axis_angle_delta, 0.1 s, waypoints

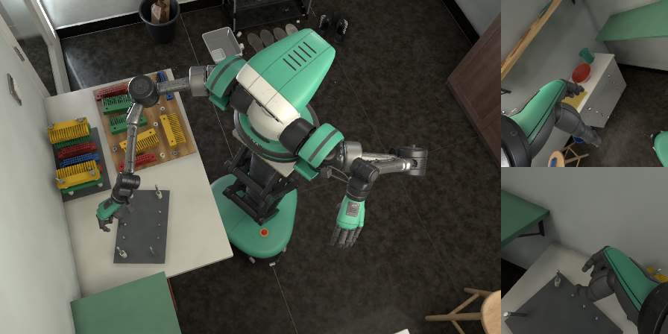R 636 -206 181, 17 30 -94, 88 -48 1, 17, tips 15 24 124, 15 70 126, 6 43 74, -10 40 66, -21 39 59. L 198 401 482, 1 0 -100, -87 -50 -1, 96, tips 15 12 123, 21 -106 124, 4 -106 125, -13 -107 122, -28 -104 102. Base. Camera 727 388 1766, -35 -22 -91, -65 75 7

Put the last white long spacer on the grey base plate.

right position: -5.1 -6.4 -1.0; rotation: 0.01 0.01 -1.00 9.0; gripper: 1.8; thumb: 0.0 0.1 0.0; index: 0.1 0.0 0.0; middle: -0.1 0.0 0.0; ring: 0.0 0.0 -0.1; little: 0.0 0.0 0.0
left position: 0.0 0.0 0.0
base: 0.0 0.0 0.0
